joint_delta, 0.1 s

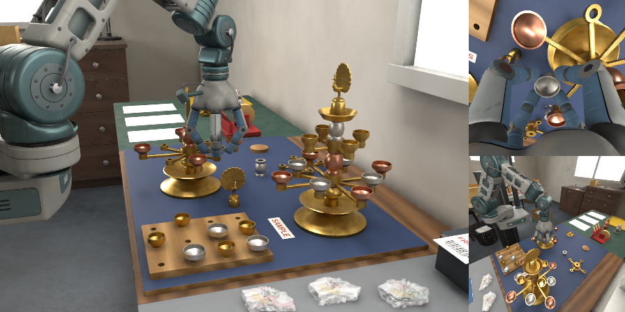R joints 53 -88 32 97 0 52 -39, 500 107 131, 0 0 -100, 27 96 0, 38, tips 0 -28 157, 29 0 157, 0 29 158, -28 0 157. Torso joints 587. Base. Camera 270 -872 460, 25 91 -33, 96 -27 0

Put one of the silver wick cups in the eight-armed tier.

R500500500500500500500510t500494500i505500500m500505500r495500500 B500500500
